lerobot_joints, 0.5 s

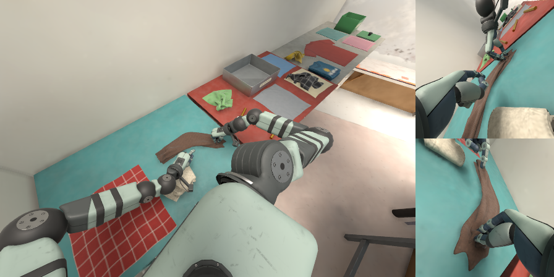R joints 126 125 38 116 46 6 -127, 303 -403 817, 2 1 -100, 91 42 2, 0, tips 12 30 106, 18 43 106, 3 43 106, -11 39 102. L joints 83 -4 51 103 -8 38 -86, 334 -210 854, 15 -34 -93, -32 87 -37, 0, tips 27 -65 80, 25 -93 102, 5 -34 53, -8 -32 49. Torso joints 772. Base. Head -52 58. Camera 95 -56 1490, 33 -42 -85, -79 -62 0
{"right_j1.pos": 125.8, "right_j2.pos": 125.2, "right_j3.pos": 38.1, "right_j4.pos": 116.3, "right_j5.pos": 46.0, "right_j6.pos": 6.3, "right_j7.pos": -127.3, "right_grip.pos": 0, "right_thumb_x.pos": 12.4, "right_thumb_y.pos": 30.4, "right_thumb_z.pos": 105.5, "right_index_x.pos": 17.9, "right_index_y.pos": 43.5, "right_index_z.pos": 105.9, "right_middle_x.pos": 3.0, "right_middle_y.pos": 42.9, "right_middle_z.pos": 106.5, "right_ring_x.pos": -10.9, "right_ring_y.pos": 38.6, "right_ring_z.pos": 101.8, "left_j1.pos": 83.1, "left_j2.pos": -3.8, "left_j3.pos": 51.1, "left_j4.pos": 102.6, "left_j5.pos": -8.3, "left_j6.pos": 37.7, "left_j7.pos": -85.8, "left_grip.pos": 0, "left_thumb_x.pos": 27.1, "left_thumb_y.pos": -65.5, "left_thumb_z.pos": 79.6, "left_index_x.pos": 24.5, "left_index_y.pos": -92.5, "left_index_z.pos": 101.7, "left_middle_x.pos": 4.7, "left_middle_y.pos": -34.1, "left_middle_z.pos": 53.4, "left_ring_x.pos": -8.1, "left_ring_y.pos": -31.7, "left_ring_z.pos": 49.1, "t1.pos": 771.6, "forward.pos": 0.0, "left.pos": 0.0, "turn_left.pos": 0.0, "pan.pos": -51.9, "tilt.pos": 58.0}

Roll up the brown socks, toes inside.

{"right_j1.pos": 124.7, "right_j2.pos": 119.2, "right_j3.pos": 39.5, "right_j4.pos": 118.1, "right_j5.pos": 52.1, "right_j6.pos": 10.3, "right_j7.pos": -119.2, "right_grip.pos": 54, "right_thumb_x.pos": 12.3, "right_thumb_y.pos": 11.8, "right_thumb_z.pos": 104.2, "right_index_x.pos": 17.4, "right_index_y.pos": 69.7, "right_index_z.pos": 104.2, "right_middle_x.pos": 3.3, "right_middle_y.pos": 66.0, "right_middle_z.pos": 105.3, "right_ring_x.pos": -11.3, "right_ring_y.pos": 66.0, "right_ring_z.pos": 102.3, "left_j1.pos": 83.1, "left_j2.pos": -3.7, "left_j3.pos": 51.1, "left_j4.pos": 102.7, "left_j5.pos": -8.3, "left_j6.pos": 37.8, "left_j7.pos": -85.9, "left_grip.pos": 0, "left_thumb_x.pos": 27.0, "left_thumb_y.pos": -65.4, "left_thumb_z.pos": 79.6, "left_index_x.pos": 23.7, "left_index_y.pos": -91.6, "left_index_z.pos": 102.6, "left_middle_x.pos": 4.7, "left_middle_y.pos": -34.1, "left_middle_z.pos": 53.3, "left_ring_x.pos": -8.2, "left_ring_y.pos": -31.8, "left_ring_z.pos": 49.0, "t1.pos": 771.6, "forward.pos": 0.0, "left.pos": 0.1, "turn_left.pos": 0.0, "pan.pos": -51.9, "tilt.pos": 58.0}
